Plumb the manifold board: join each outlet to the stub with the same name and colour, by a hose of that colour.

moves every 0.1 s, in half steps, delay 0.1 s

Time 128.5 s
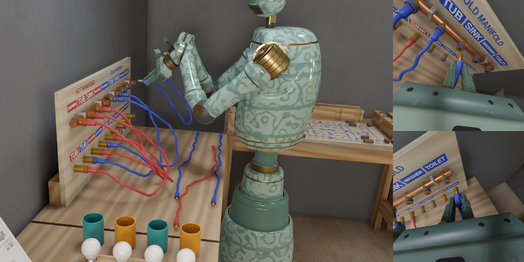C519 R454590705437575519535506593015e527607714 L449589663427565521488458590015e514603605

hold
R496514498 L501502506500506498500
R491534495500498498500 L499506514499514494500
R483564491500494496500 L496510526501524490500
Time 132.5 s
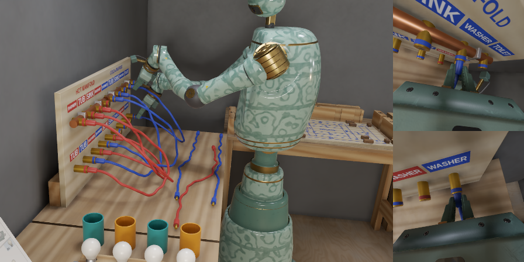C519 R437644704449586505510500600015e531606730 L435600685448575540509458590015e505590611

hold
hold
R502502500500500500517 L504500500500500500517
R502498500 L506498499
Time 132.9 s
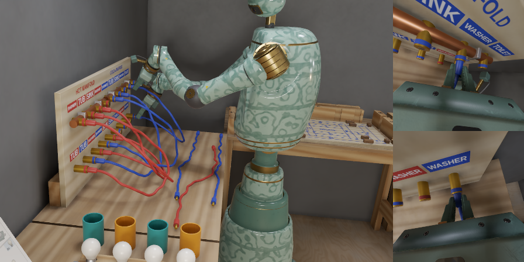C519 R437645704449586505510500600032e531606730 L435600685447575540509458590024e505590611

R504484500 L510488495
R514474501 L513478489e497500490
R530466503500504502500 L524470472498494502500
R547464506498510502500 L532466453498488502500
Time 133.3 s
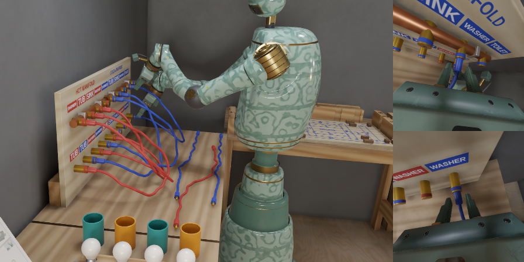C519 R440640704449586506511500599032e533606731 L438597682446575539508458590032e505591609

R567476510496520502500e542524516 L538478428496476504500
R581496513496530502500e555534513 L539494404493466509500
R591510512496538504500 L540506386491458513500
R595518509498540504500 L543508378491454515500
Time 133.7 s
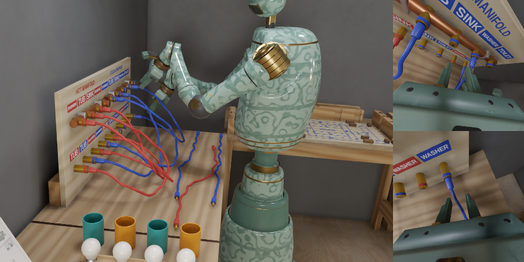C519 R455638706448584514530503595032e544613733 L446594664435572524491461592032e512601603

R597520507498542502500 L547510375490454519500e555560463
R597522507498542502500 L549512377488454523500e556556455
R597524505498542504500 L551516377488456523500e559552446
R599524507498542504500 L555522378490456521500e563548444
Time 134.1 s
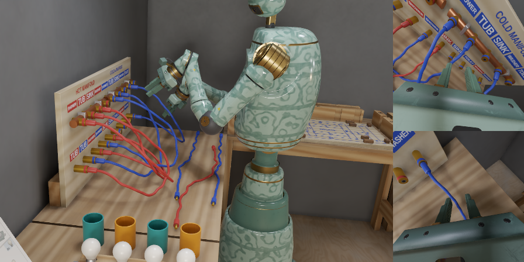C519 R476642708452583527556505583032e560621728 L456597638422562496468464588032e523613594

R599524507498544502500 L558532382493456517500e567544444
R599524507498544502500 L558542384495456511500e574540449
R599524507498542504500 L558548386498454504500e579534459
R601524507498542504500 L558552388504454498500e581528468
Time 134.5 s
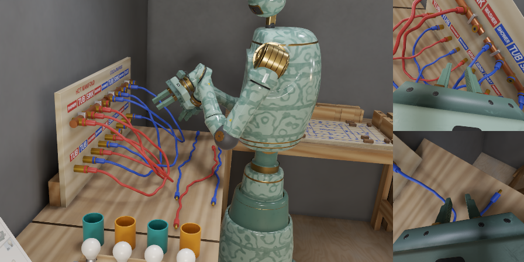C519 R496647709459582539578508563032e578626720 L467605614422555470445463575032e538622582

R601522509496542504500 L558558390507454491500e582524478
R601520509496542504503 L558562390509454487500e581520485
R601520507496542504500 L557564394511454485500e582516495
R599516507496542504500 L557566394511454485500e583514509
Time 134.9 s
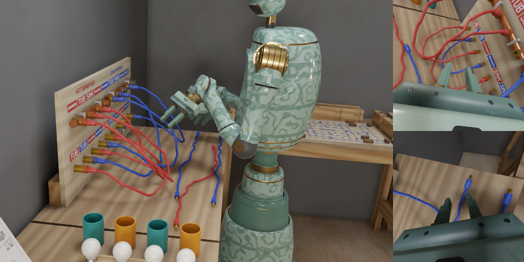C519 R517651710469582548592513537035e597625714 L478618591439563452422464551032e555626578

R587510506494536505500 L557570396512454483500e575510511
R569506506494528505500 L557572398514456481500e563504506
R540502502496516502500 L553576403514458481500e550500501
R518500502 L548582407516460480500e540500500
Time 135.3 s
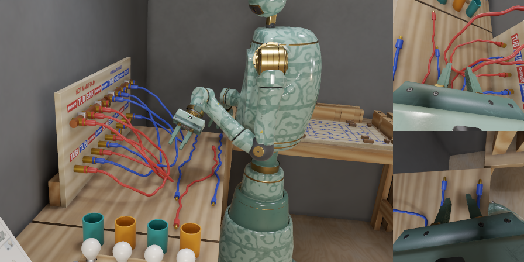C519 R532652711477583551597517517035e610621711 L490633570464575444407471521032e568627578

R506500499500502498500 L537588424518468480500e526500496
L525584447520480482500e515498491
R500500500 L511562471517490488500e507498489
L503536490509498493500e501498492
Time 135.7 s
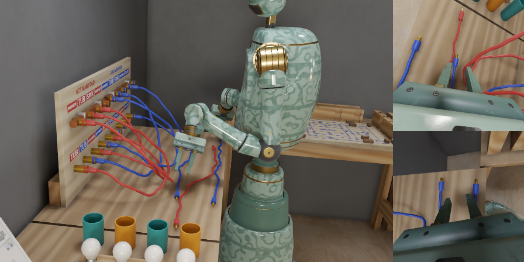C519 R532652711478583551597516516035e610621710 L495649558483585450402481502032e572627577

L500514498504500498500e499500494
L500504500
hold
hold
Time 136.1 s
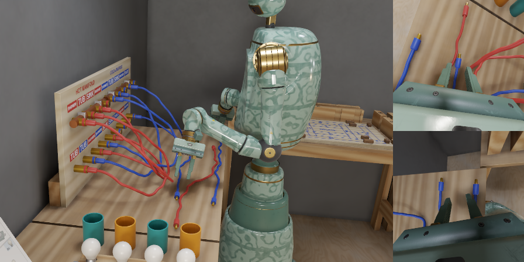C519 R532652711478583551597516516035e610621710 L495651558484586451402482502032e572627576

hold
B500502500
B500509500
B499519500
B498529500
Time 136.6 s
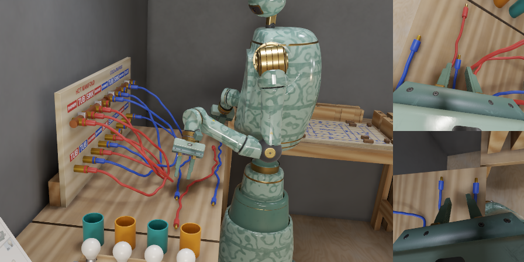C519 R532652709478583551597516516035e610621709 L495651556484586451402482502032e572627574

B498538500
B498544500
B498547500
B498547501
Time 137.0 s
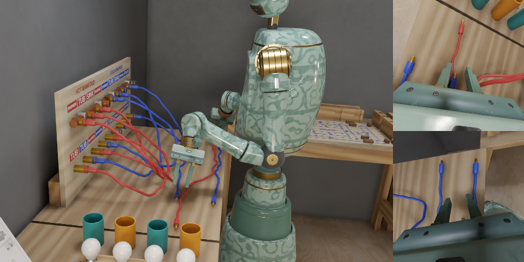C519 R531652692478583551597516516035e609621694 L494651540484586451402482502032e571627560

B498546501
B498542500
B498536500
B498528500
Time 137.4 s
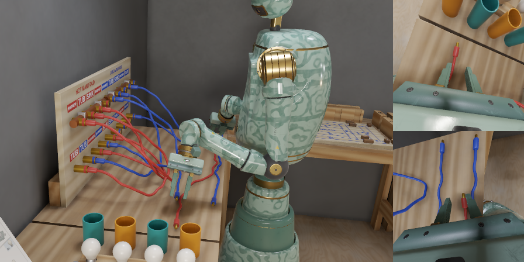C519 R530652672478583551597516516035e608621671 L493651519484586452402482502032e570627537

B499519500
B500509500
hold
hold
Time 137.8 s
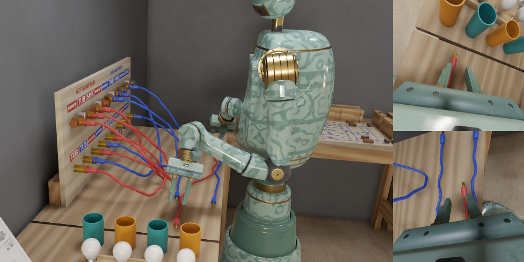C519 R530652667478583551597516516035e608621666 L493651514484586451402482502032e570627532

hold
hold
hold
hold
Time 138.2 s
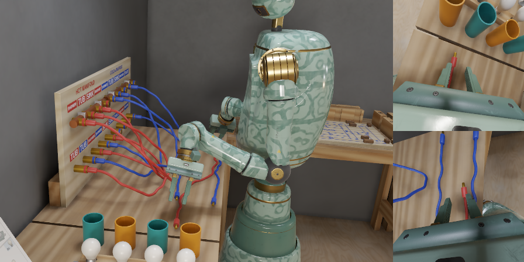C519 R530652667478583551597516516035e608621666 L493651514484586451402482502032e570627532

R503510506499500492495 L502510498499500492500
R503524510499500484500 L503524494498498482500
R501538516498500478500 L503540490498498476500
R502548520498500478500 L501548490498498476500
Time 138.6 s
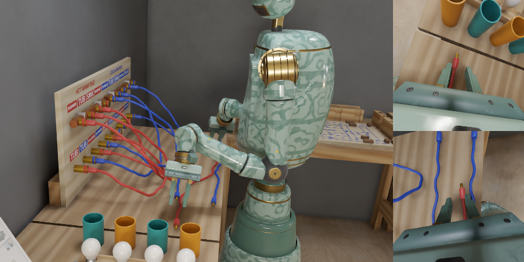C519 R530657669486585550598507516030e606622664 L493656513493587450400493501032e567627534

R502546518499500484500 L503546488499500484500
R499538514e490502523 L501536490499500494500e498498476
R497528512 L501528490
R499522510 L501520492
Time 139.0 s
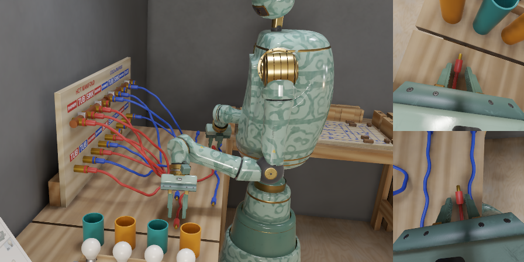C519 R530665672492586550599500516030e603623667 L493664511500586449400500501032e565627531

R500514504 L500512496
R500508502 L500506498
hold
hold
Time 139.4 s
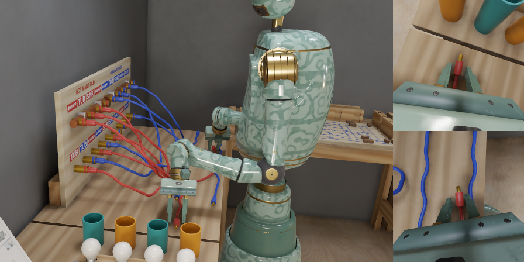C519 R530667673492587550599500516030e603623668 L493666510500586450400500501032e565626529

R502502502500500500470 L500498500500500500468
hold
hold
hold
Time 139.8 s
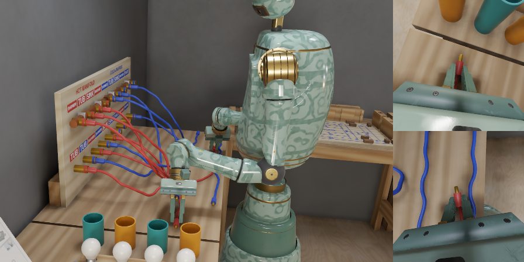C519 R530667673492587550599500516015e603623668 L493666510500586450400500501015e565626529

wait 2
R500490500 L498488502
R496476498 L499474506
R483458491502494500500 L495456516498504504500
R466446483504486500500 L497442532497512506500e506502520
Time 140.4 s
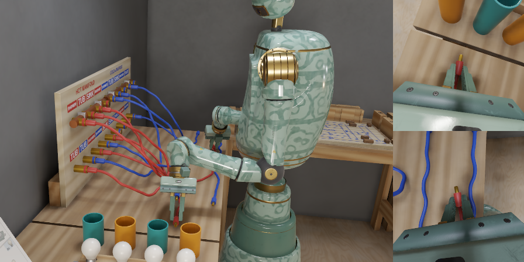C519 R529664673492587549599500516015e602623666 L493663511499587450400500501015e565627532

R443442473506474501500e453514488 L497430555493524513500
R424444463508462503500e436516500 L493426575491534517500
R412446458510454503500e424516505 L484426590494540519500
R405446454508452503500e416512508 L473428597495544516500
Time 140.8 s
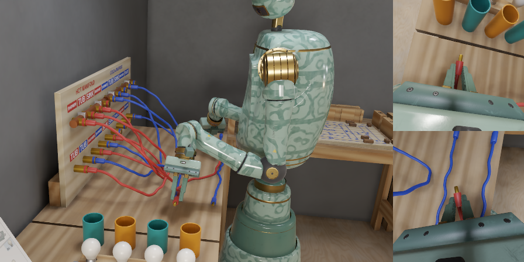C519 R519654668483584551594499533015e594625664 L492650521484584448402491517015e568627534

R401446455508450503500e411508514 L459428596497548514500
R400446459510450503500e407502516 L446430595499550512500
R397446469512450501500e401496519 L438430594501550512500
R396446479512452497500e398486521 L434428590501550512500
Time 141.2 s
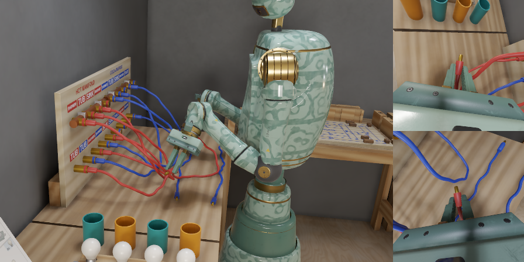C519 R495641658462580546574496568015e570627667 L482633543456579457417481552015e559627537

R393452496515454491500e394478522 L432424587503552512500
R393458512519458484500e392470522 L431422585503552512500
R394468530522464478500e394462526 L432424587503550510500
R397476541524466474500e401452533 L434428588505550506500
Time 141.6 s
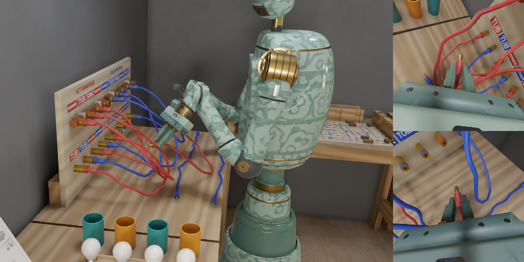C519 R475633657455579542551484585015e553623670 L470619559439575475439475575015e546625539

R402494549524466474500e410444552 L434436592504550498500
R408512553522466478500 L432446597503550494500
R423534553519468486500 L433458601503550490500
R438548550511470493500 L433466599503550488500e417444534
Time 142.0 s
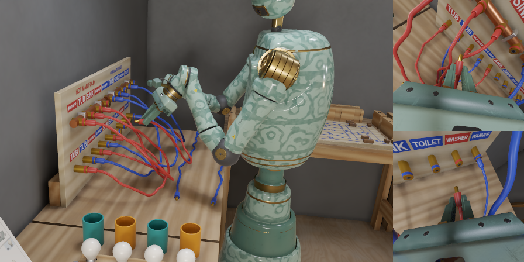C519 R452632668459579545521460589015e532609683 L455604581435576503473474593015e524616550

R458550548508480497500 L436470594501548486500e420438527
R472542547504490500500 L440476588501544486500e426434523
R482534544504496502500 L446488571501534488500
R488526539504498502500 L455498552503524492500
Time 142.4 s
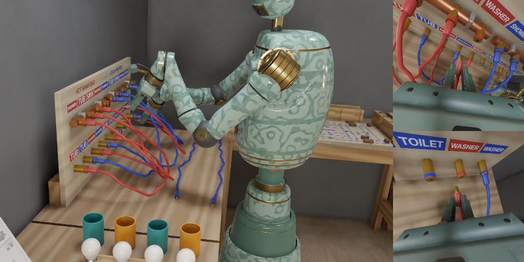C519 R444641678455577545510455589015e531605692 L442599601448582522502475597015e509603555

R494516527 L467506529502514496500
R497508514 L479510512502506498500
R501502506500500500500 L490508503
R500500502
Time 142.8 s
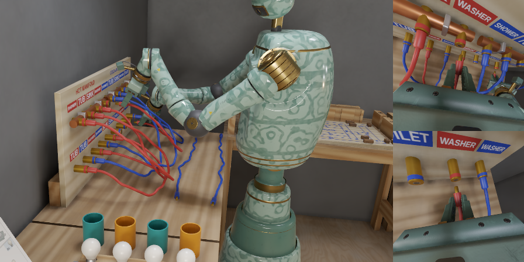C519 R443644683454577546509453588015e531604693 L435600606453584527510474596015e506599555

hold
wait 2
R500498500 L500498498
R500496500 L498498496500502502500
R498494500 L495496492
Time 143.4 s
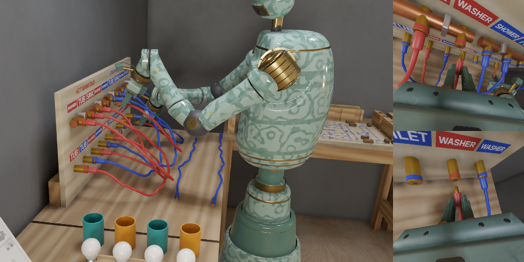C519 R442644683455576546509453588015e531604693 L435600606452584527509474596015e506599555

R496492500 L495494490500500504500
R494492501 L491494491
R492494501500498500500 L489498495
R488498503 L486500497
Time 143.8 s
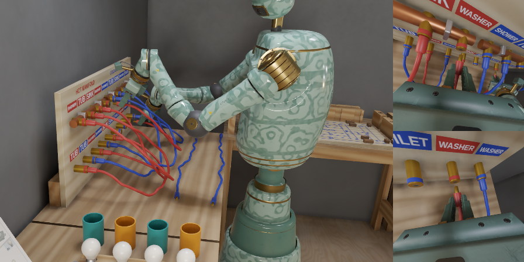C519 R442643684454576546509453588015e530603693 L434600605451582528511474596015e506599554

R484502503 L484502499
R484502503 L484502501
R484500503 L484502501
R482500504 L484500501
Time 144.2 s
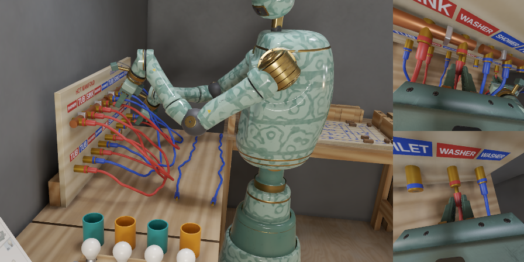C519 R438643684454577545509453588015e528602692 L430600605451583528511474596015e504597553

R478500504 L480500500
R470500507 L472500501
R468500507 L468502501
R465502509 L466502499
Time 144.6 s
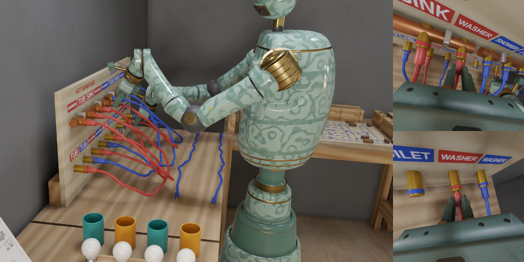C519 R436643684455577545508453588015e525600690 L428600605452583528511474596015e502594554

R459502512 L460502500
hold
R471502509 L468504499
R483502508 L482502500
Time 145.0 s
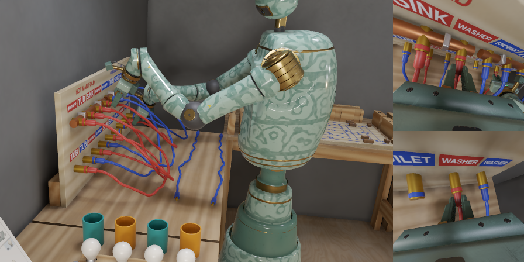C519 R435643685456578545507453588015e524599689 L427600605454584528511474596015e501593554

R494500505 L496502500
R502500504e511502515 L502502500
R506500501 L506500499
L506500497
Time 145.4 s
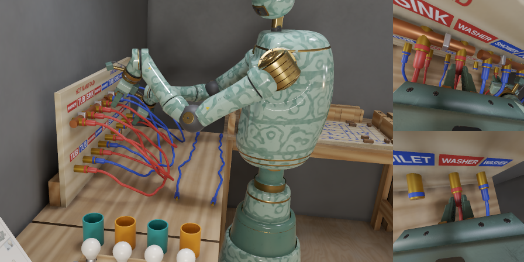C519 R435643685455577545508453588015e526600691 L427600605451583528511474596015e502595554

hold
hold
hold
R502498500500500500517 L504500498500500500517
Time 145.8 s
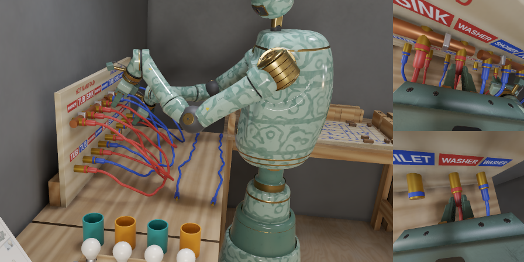C519 R435643685454577545508453588015e526600691 L427600605451582528511474596015e503595553

R502496498 L502498498
R503490494 L506488497
R509482487 L511476493
R518476472 L522466476498496502500
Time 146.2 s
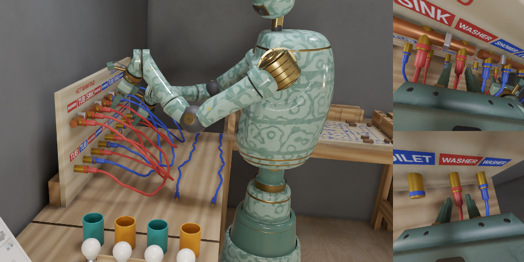C519 R436642684454577545508453588032e526601691 L428599605451582528511474596032e503595553

R520470456 L530462455496488504500
R517466448500504500500 L537472426493476511500
R514464451498508500500 L544490406491464517500
R520454458490516505500 L553508395490458521500
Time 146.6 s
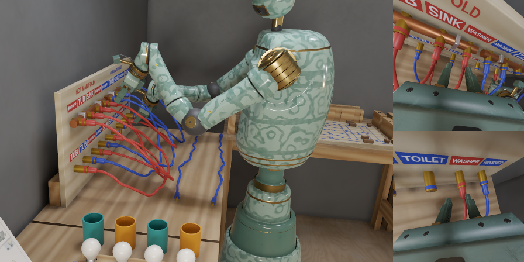C519 R439636675455577545510454588032e526603686 L434593593443580519501477597032e507601550

R531442469483526512500 L563520398490456521500e562566454
R553444467480530518500e525534466 L576532407490456523500
R573458461476530524500 L585542416492454521500
R586474456474530528500 L589554424493454517500
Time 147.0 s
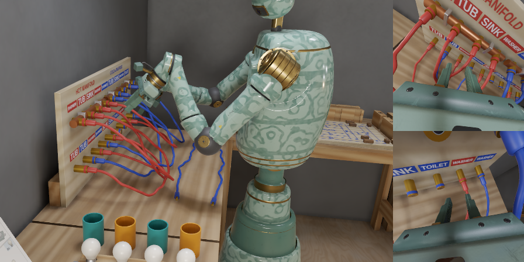C519 R447625667455578543529467590032e531610678 L447598573429570494474481595032e522615540

R597486457474530528500 L590564428495454512500
R603498461476532526500e586556454 L588572430495452509500e597540463
R605512464478536526500e593548461 L584576430496450504500e594532471
R606526474480538524500e600540469 L582580428500448500500e595524481
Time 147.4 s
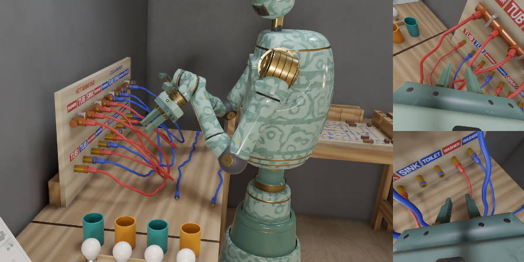C519 R467623658448576540553491585032e549622669 L465611558430563468446481582032e542624532

R605538484482540520500e604532474 L582582426502448498500
R604548499485544515500e605524480 L581582424504448496500
R603556509487546511500e603516487 L581580424505450493500
R602562521487546507500e602508491 L581578424509452493500
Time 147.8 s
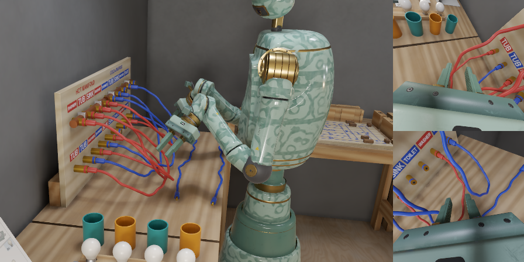C519 R489631655451573547575509565032e570627665 L482628542446566447420480556032e562626529

R599564529486548503500e600502493 L583576424511454491500
R598562537488548499500e596494493 L585572424515458491500
R598556543488546499503e594488495 L587566424519462490500
R601550549484544499500e594482497 L588554426523472492500
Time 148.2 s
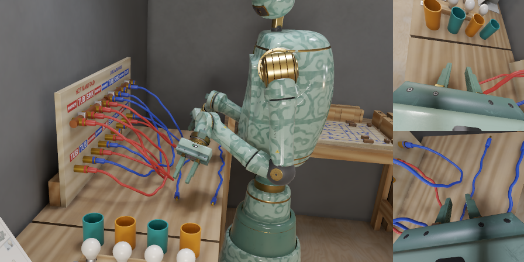C519 R507642661464576554591515539032e586627664 L496642528466572440406481530032e575625528

R599542549484544497500e590478498 L582542434526480494500
R584528543486538497500 L564524450522488496500
R565518532488528499500 L539512468516494497500
R538510521492516501500 L519506486
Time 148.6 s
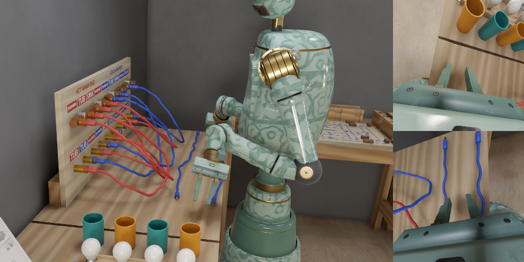C519 R529652671483583553598517505035e607621664 L514651513479584450402482511032e594618519

R517504509 L506502497502500500500
hold
hold
hold
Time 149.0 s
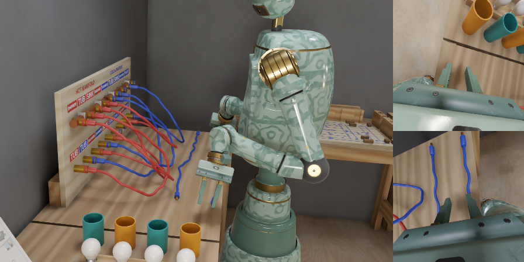C519 R533653673485584552598518500035e609620664 L515652512480585452402482510032e595617518

L500498500
hold
R498500500
hold
L500500500
R500498500
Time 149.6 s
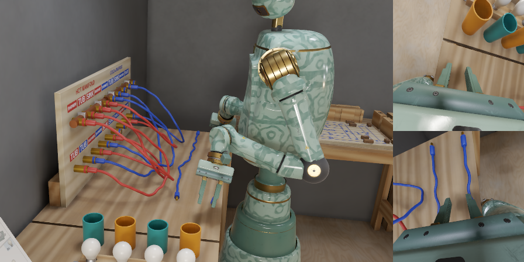C519 R532653673485584552598518500035e609620664 L515652512480585452402482510032e595617518

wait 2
B499495500
B498485500
B498474500
R503502506498502500500 L501496506500500500500 B497465501
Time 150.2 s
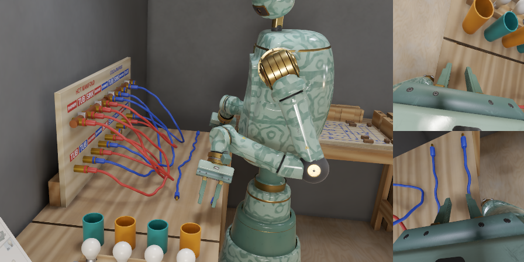C519 R533652674485584552598517500035e610620666 L516652514480585452402482510032e595617520

R500502504 B496459501
B495455500
B495453500
B495454501
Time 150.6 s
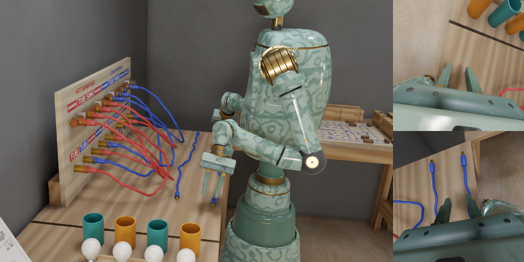C519 R537653694485584552598518499035e614620687 L519652533480585452402482510032e599618542

B496457501
B496464500
B497473500
B498483500
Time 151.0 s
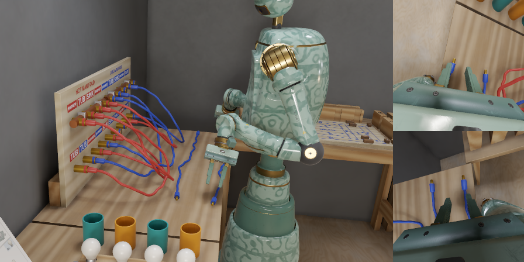C519 R540653711485585551598518500035e617620702 L523651550480585452402483510032e603618557

hold
hold
hold
hold
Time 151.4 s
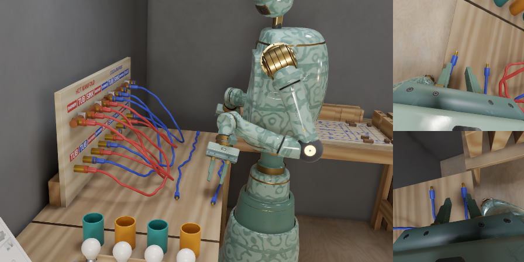C519 R541653713485584551598518500035e617620704 L524652553480585452402482510032e603618559

hold
R502510504499500492500 L502510498499504492500
R505524508498500482500 L501524490497508484500
R505538514498500476500 L503538484496512478500
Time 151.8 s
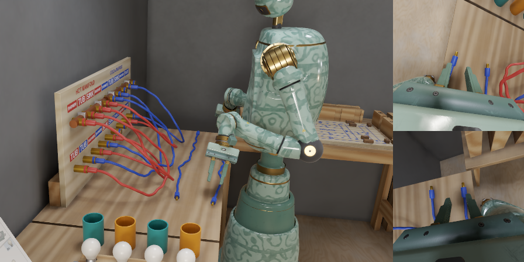C519 R541653713487585551599516500035e617621703 L524652553481586452402484511032e603618559

R508548517498502476500 L503546484496514476500
R505544516499502484500 L503544486499510484500e486496473
R503536514499500494500e494502525 L501536488499506492500e489494471
R501528510 L499528490
